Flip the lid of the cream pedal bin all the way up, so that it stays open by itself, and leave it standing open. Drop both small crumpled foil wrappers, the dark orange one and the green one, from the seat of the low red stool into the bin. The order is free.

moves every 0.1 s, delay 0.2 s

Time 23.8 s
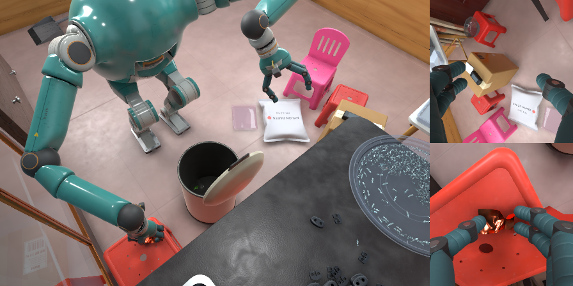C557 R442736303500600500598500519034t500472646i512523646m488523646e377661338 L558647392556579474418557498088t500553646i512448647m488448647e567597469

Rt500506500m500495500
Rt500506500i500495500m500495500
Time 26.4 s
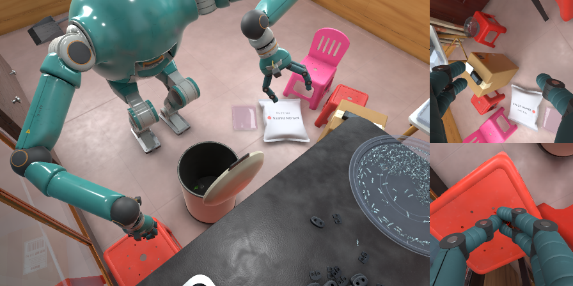C557 R442723304501600500598499519000t500492646i512502646m488503647e375655336 L558647392556579474418557498088t500553646i512448647m488448647e567597469

R508496511500499500500
R515492521500497500500
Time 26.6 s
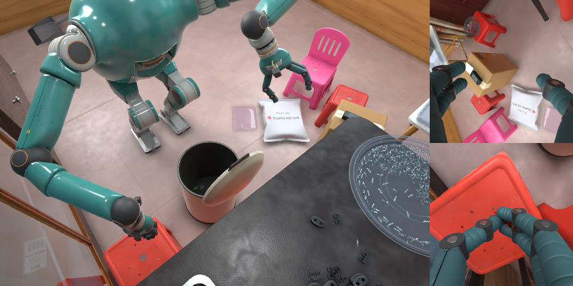C557 R442723304500600500598500518000t500492646i512502646m488503647e375655336 L558647392556579474418557498088t500553646i512448647m488448647e567597469

R521488529500496500500
R525486535500495500500
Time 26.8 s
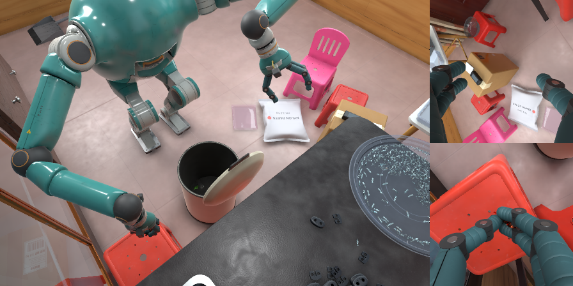C557 R444722307501600500598499520000t500492646i512502646m488503647e375656336 L558647392556579474418557498088t500553646i512448647m488448647e567597469

R526485538500494501500
R528486540500494501500
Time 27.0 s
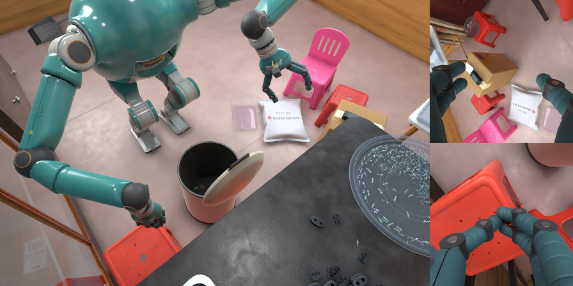C557 R449719314501600500597499523000t500492646i512502646m488503647e377656336 L558647392556579474418557498088t500553646i512448647m488448647e567597469

R529489541501494500500
R530492542501494500500
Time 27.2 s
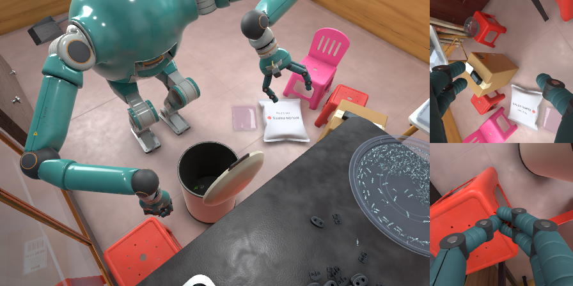C557 R455716322500600499596500527000t500492646i512502646m488503647e380657336 L558647392556579474418557498088t500553646i512448647m488448647e567597469

R530494543500493500500
R530496543500493500500
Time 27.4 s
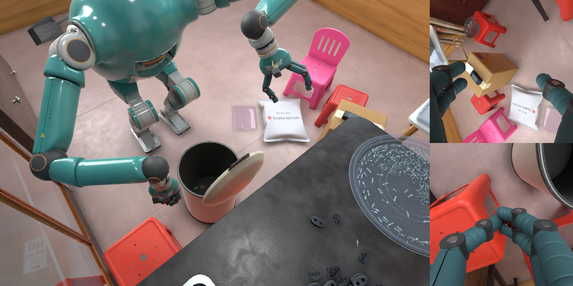C557 R462713331500600500595500532000t500492646i512502646m488503647e385659336 L558647392556579474418557498088t500553646i512448647m488448647e567597469

R530497543501493500500
R531498543501492500500e537506506
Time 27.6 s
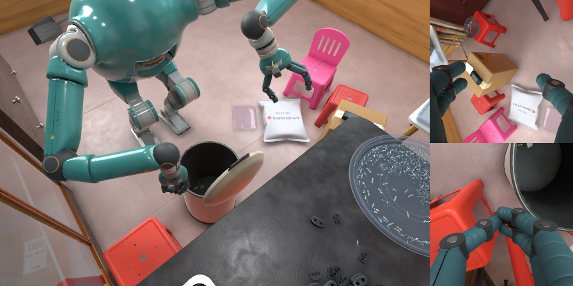C557 R468712341500600500593500537000t500493646i512502646m488503647e392662336 L558647392556579474418557498088t500553646i512448647m488448647e567597469

R529501541500493500500e536498503
R526507537500494500500e533500505
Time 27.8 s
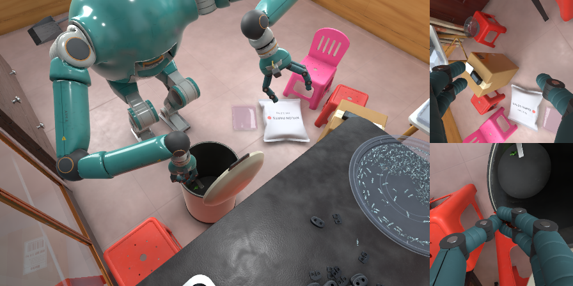C557 R475712350500600500591500541000t500493646i512502646m488503647e400664338 L558647392556579474418557498088t500553646i512448647m488448647e567597469

R523514532500495500500e528507510
R519520526
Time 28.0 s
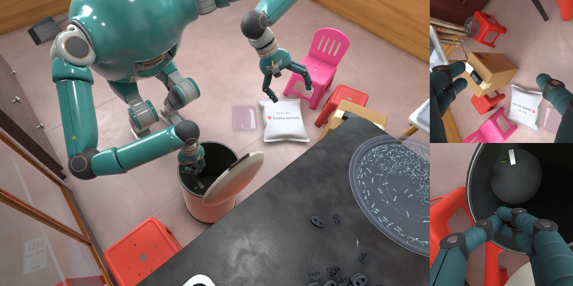C557 R481712359500600500589500546000t500493646i512502646m488503647e408664339 L558647392556579474418557498088t500553646i512448647m488448647e567597469

R515522521500498500500
R510518515501498500500
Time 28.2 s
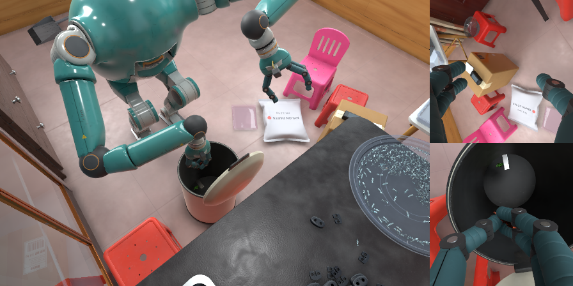C557 R486716366500600500587500549000t500493646i512502646m488503647e414665341 L558647392556579474418557498088t500553646i512448647m488448647e567597469

R506511509
R503505504
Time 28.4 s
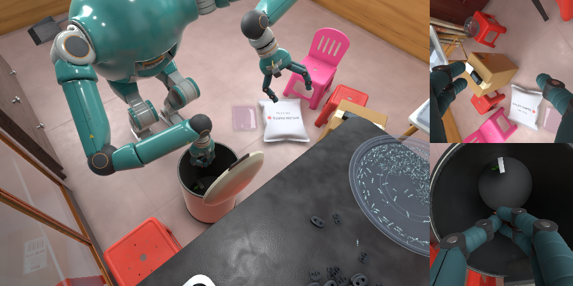C557 R489720370500600500586500550000t500493646i512502646m488503647e418668344 L558647392556579474418557498088t500553646i512448647m488448647e567597469

R501502501
hold
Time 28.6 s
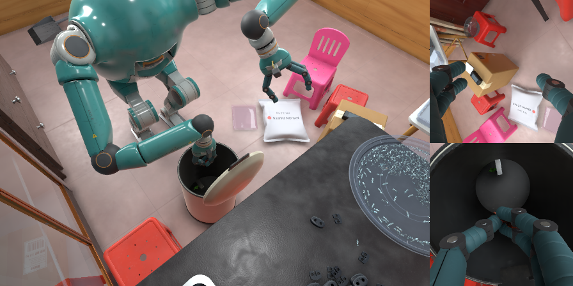C557 R490722371500600500586500551000t500493646i512502646m488503647e420670345 L558647392556579474418557498088t500553646i512448647m488448647e567597469

hold
Rt500511494m500490495
Rt500506496i500498498m500495497
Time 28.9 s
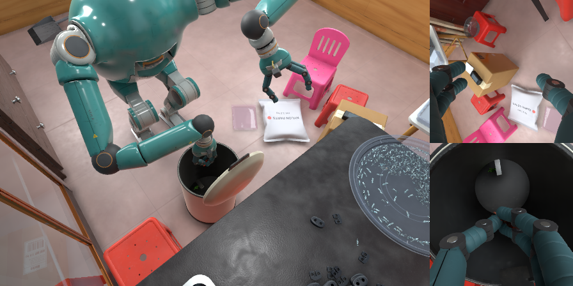C557 R490722371500600500586500551000t500493646i512502646m488503647e420670345 L558647392556579474418557498088t500553646i512448647m488448647e567597469

Rt500497499i500507500m500506499
Rt500490500i500514501m500513500
Rt500489501i500515501m500514500
hold
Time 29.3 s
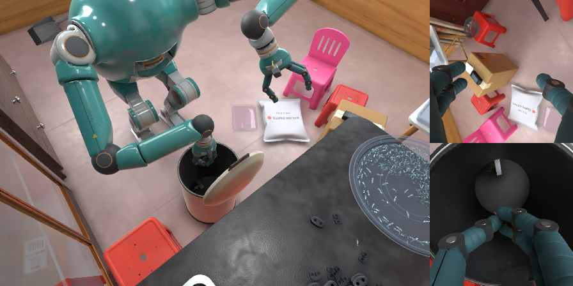C557 R490722371500600500586500551000t500492645i512503646m488504647e420670345 L558647392556579474418557498088t500553646i512448647m488448647e567597469

Ri500505500m500505500
Rt500499500
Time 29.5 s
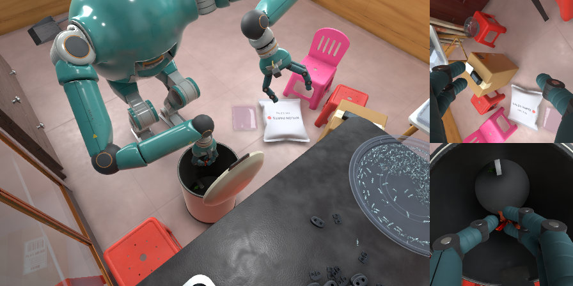C557 R490722371500600500586500551010t500485645i512512647m488513647e420670345 L558647392556579474418557498088t500553646i512448647m488448647e567597469

hold
hold
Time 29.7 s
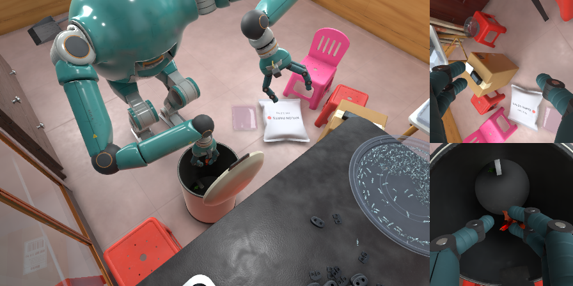C557 R490722371500600500586500551019t500481646i512517647m488517647e420670345 L558647392556579474418557498088t500553646i512448647m488448647e567597469

Rt500494500i500504500m500505500
Rm500508502
Rt500494500i500505500m500508502
Rt500494500i500505500m500508502
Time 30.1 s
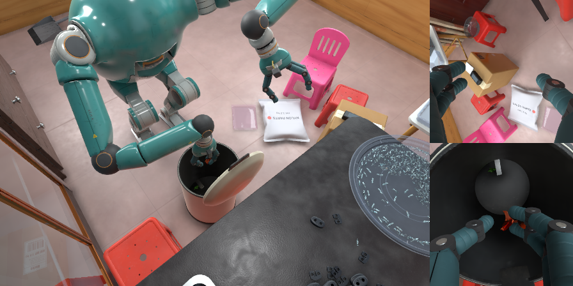C557 R490722371500600500586500551020t500481646i512518647m488518647e420670345 L558647392556579474418557498088t500553646i512448647m488448647e567597469

Rt500494500m500508501
Rt500493500m500508501
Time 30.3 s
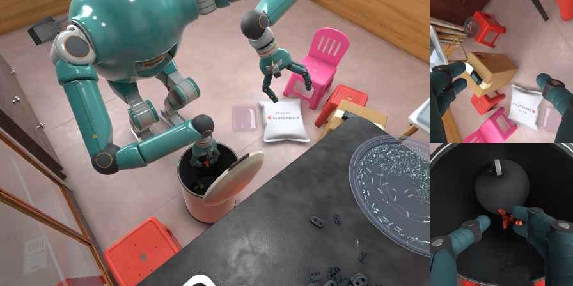C557 R490722371500600500586500551029t500476646i512521647m488524648e420670345 L558647392556579474418557498088t500553646i512448647m488448647e567597469

Rm500508501
Rm500507500
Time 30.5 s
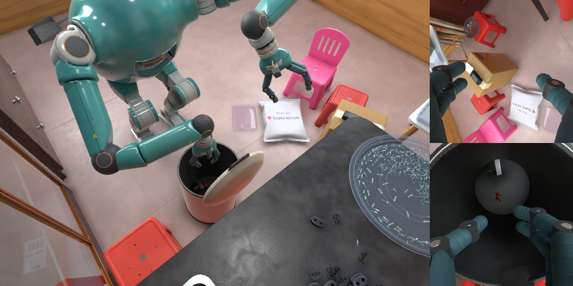C557 R490722371500600500586500551034t500474646i512523647m488526649e420670345 L558647392556579474418557498088t500553646i512448647m488448647e567597469

Rm500506500
Rm500506500
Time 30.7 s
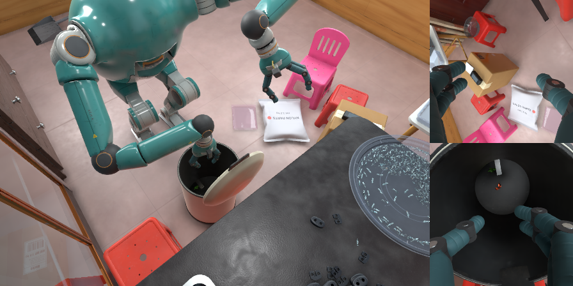C557 R490722371500600500586500551042t500469646i512524647m488532649e420670345 L558647392556579474418557498088t500553646i512448647m488448647e567597469

Rm500506500
Rm500506499
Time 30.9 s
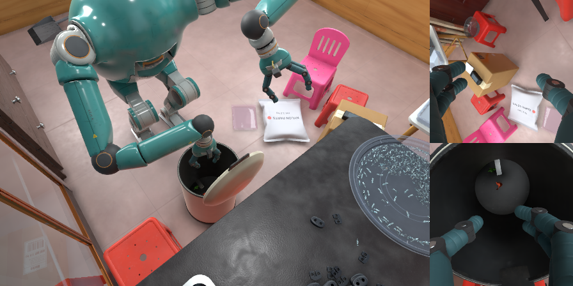C557 R490722371500600500586500551045t500468646i512524647m488536649e420670345 L558647392556579474418557498088t500553646i512448647m488448647e567597469

R500499500t500497500i500510500m500495497
R500495500t500488500i500518500m500501497
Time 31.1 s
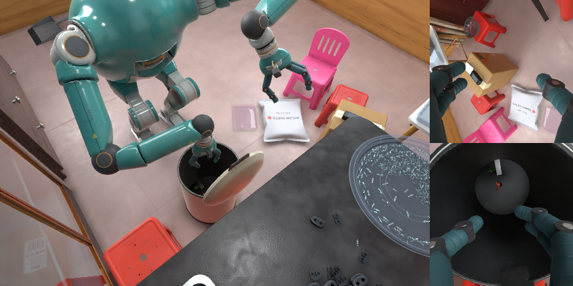C557 R490722371500600500586500551047t500468646i512524647m488539650e420670345 L558647392556579474418557498088t500553646i512448647m488448647e567597469

R499488500t500480500i500525500m500510498
R496478501t500475500i500528500m500521500
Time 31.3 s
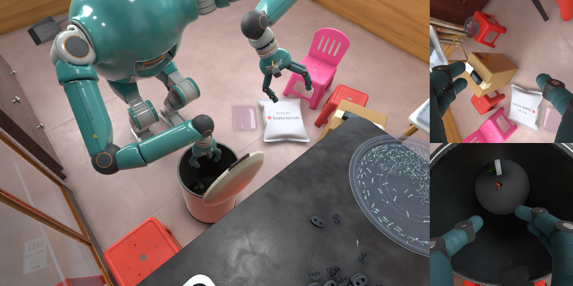C557 R490722371500600500586500551048t500468646i512525647m488542649e420670345 L558647392556579474418557498088t500553646i512448647m488448647e567597469

R493469503t500472500i500526500m500527500e500483488
R485464506t500474499i500526499m500521500e498469480
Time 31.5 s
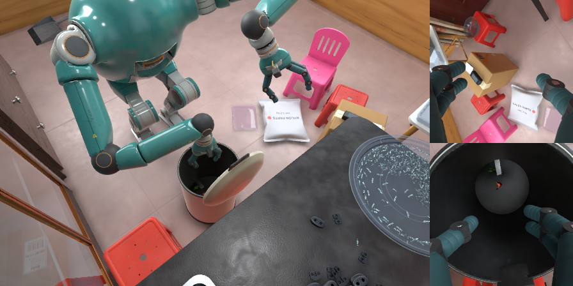C557 R490721371500600500586500551058t500462646i512535647m488539647e420669345 L558647392556579474418557498088t500553646i512448647m488448647e567597469

R477464509t500483499m500515499e493465479
R470466512500500500500m500510499e489465480
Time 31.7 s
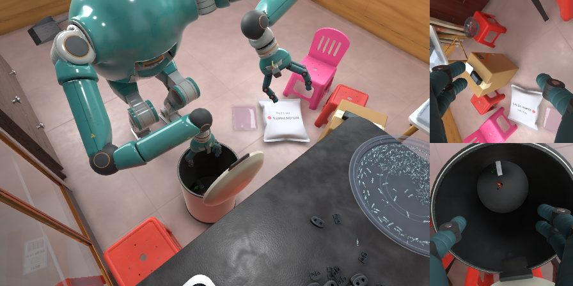C557 R488713372500600500586500551098t500442647i512556648m488557648e420666343 L558648392556579474418557498088t500553646i512448647m488448647e567598469

R467468514e487466482
R468472513e488469486
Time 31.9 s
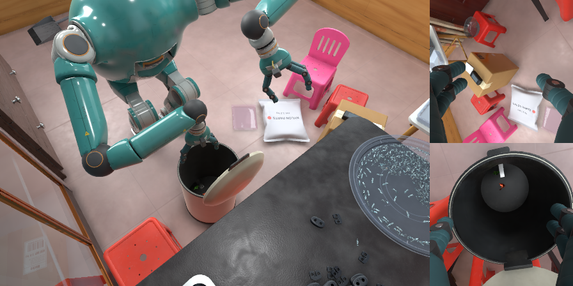C557 R483706374500600500586500551126t500427646i512571647m488569647e418658338 L558647392556579474418557498088t500553646i512448647m488448647e567597469

R471475512e489478491
R479482509
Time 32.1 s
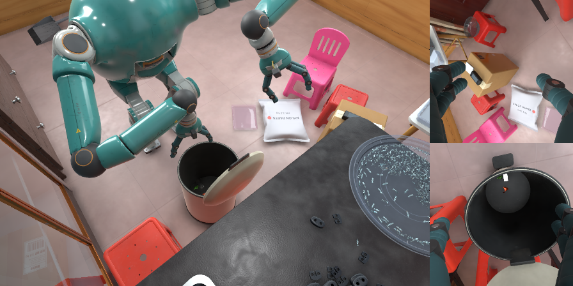C557 R476699377501600500586499551126t500425646i512574646m488574646e416651334 L558648392556579474418557498088t500553646i512448647m488448647e567598469

R487489505
R494495502
